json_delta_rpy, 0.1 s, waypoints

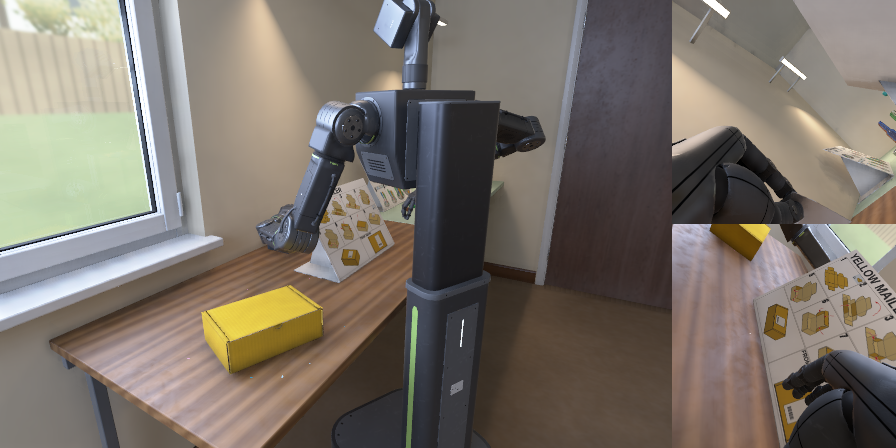R 282 -253 157, 0 0 -100, 25 97 0, 80, tips 13 -7 104, 17 86 105, 3 86 105, -11 86 102, -24 85 87. L 535 111 146, 51 -69 -51, -30 41 -86, 0, tips 13 -34 104, 14 -43 105, 5 -37 56, -9 -35 50, -18 -34 45. Base. Camera -750 720 552, 82 -49 -29, -52 -86 -1

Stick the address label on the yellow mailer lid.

{"right": {"position": {"x": 0.3, "y": 0.0, "z": -0.1}, "rotation": {"roll": -0.2, "pitch": -0.5, "yaw": -0.2}, "grip": 0.98, "thumb": {"thumb_x": 0.2, "thumb_y": 0.7, "thumb_z": 0.1}, "index": {"index_x": 0.0, "index_y": 0.1, "index_z": 0.0}, "middle": {"middle_x": -0.5, "middle_y": -0.2, "middle_z": 0.1}, "ring": {"ring_x": 0.3, "ring_y": -0.5, "ring_z": -0.1}, "little": {"little_x": 0.0, "little_y": -0.4, "little_z": 0.9}}, "left": {"position": {"x": -0.8, "y": -0.6, "z": 1.9}, "rotation": {"roll": -0.2, "pitch": -0.2, "yaw": -0.1}, "grip": 0.01, "thumb": {"thumb_x": 0.8, "thumb_y": -3.9, "thumb_z": -1.0}, "index": {"index_x": 1.1, "index_y": 6.0, "index_z": -2.0}, "middle": {"middle_x": 0.0, "middle_y": 0.0, "middle_z": 0.8}, "ring": {"ring_x": -0.2, "ring_y": 0.7, "ring_z": 0.7}, "little": {"little_x": 0.3, "little_y": 0.0, "little_z": 0.0}}, "base": {"forward": -0.4, "left": 0.2, "turn_left": 0.0}}
